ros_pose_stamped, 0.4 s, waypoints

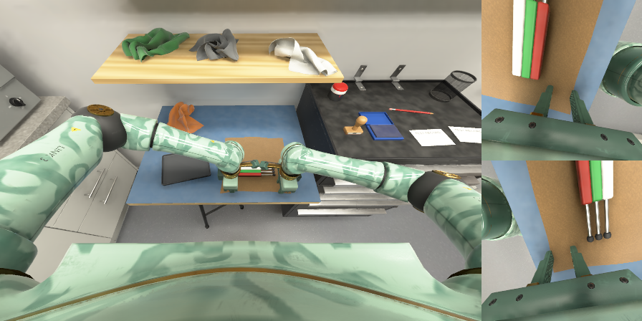R 363 -158 833, 0 1 -100, 100 0 0, 33. L 368 34 833, -1 0 -100, -100 0 1, 34. Base. Head 0 58. Camera 112 0 1428, 53 0 -85, 0 -100 0
right_pose: {position: {x: 0.3632, y: -0.1582, z: 0.8332}, orientation: {x: -0.706, y: -0.709, z: -0.005, w: 0.002}}
right_gripper: {position: 0.0332}
left_pose: {position: {x: 0.3676, y: 0.0336, z: 0.8332}, orientation: {x: 0.706, y: -0.708, z: -0.003, w: 0.001}}
left_gripper: {position: 0.0337}
base: {forward: 0.0000, left: 0.0000, turn_left: 0.000}
head: {pan: -0.001, tilt: 1.013}

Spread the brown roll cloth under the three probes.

right_pose: {position: {x: 0.3636, y: -0.1583, z: 0.8308}, orientation: {x: -0.705, y: -0.709, z: -0.004, w: 0.003}}
right_gripper: {position: 0.0293}
left_pose: {position: {x: 0.3688, y: 0.0337, z: 0.8308}, orientation: {x: 0.706, y: -0.708, z: -0.002, w: 0.001}}
left_gripper: {position: 0.0297}
